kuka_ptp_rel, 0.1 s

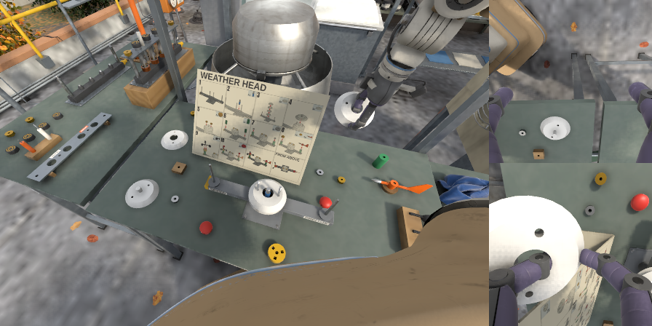R joints 133 69 -125 110 -83 11 -14, 357 -454 235, 15 2 -99, -77 62 -11, 14, tips 0 -16 144, 0 15 145. L joints 140 59 -132 116 -82 22 11, 322 410 252, 0 0 -100, 63 78 0, 119, tips 0 68 146, 0 -68 147. Torso joints 600. Base. Camera 84 -28 601, 55 -22 -81, -37 -93 0

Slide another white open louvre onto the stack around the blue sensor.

R: PTP_REL {A1 3.10, A2 -3.53, A3 -2.46, A4 -0.80, A5 -0.05, A6 4.24, A7 1.05}
R: GRIP(0.3)
L: PTP_REL {A1 -0.02, A2 -0.06, A3 0.00, A4 -0.09, A5 0.00, A6 0.04, A7 -0.04}
L: GRIP(118.3)
